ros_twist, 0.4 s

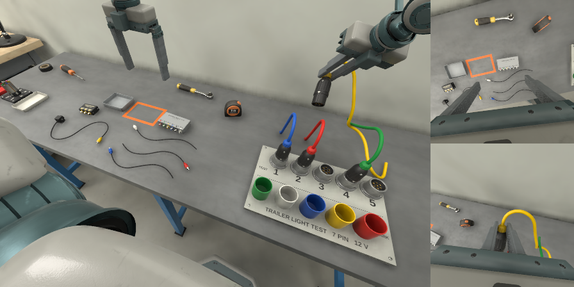R 729 -37 245, 47 34 -81, 25 -94 -24, 24. L 508 464 245, 0 0 -100, 0 -100 0, 128. Base. Camera 124 36 538, 57 28 -77, 45 -89 0

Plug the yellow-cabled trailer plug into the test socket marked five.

right_twist: {linear: {x: -0.004, y: -0.032, z: 0.175}, angular: {x: 0.26, y: -0.65, z: 0.35}}
right_gripper: {position: 0.000}
left_twist: {linear: {x: 0.000, y: 0.000, z: 0.000}, angular: {x: 0.00, y: 0.00, z: 0.00}}
left_gripper: {position: 0.128}
cmd_vel: {linear: {x: 0.000, y: 0.000}, angular: {z: 0.000}}
